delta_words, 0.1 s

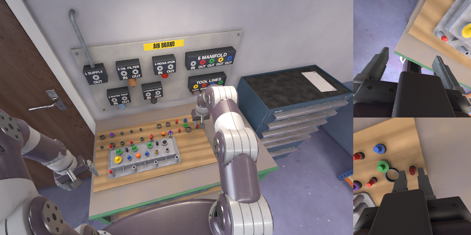R 130 782 624, -2 98 20, 99 0 14, 25. L -382 682 248, 0 100 0, 83 0 56, 94. Base. Camera 850, 0 76 65, 100 0 0

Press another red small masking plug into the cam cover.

R down 16 away 1 L right 0 B500500500
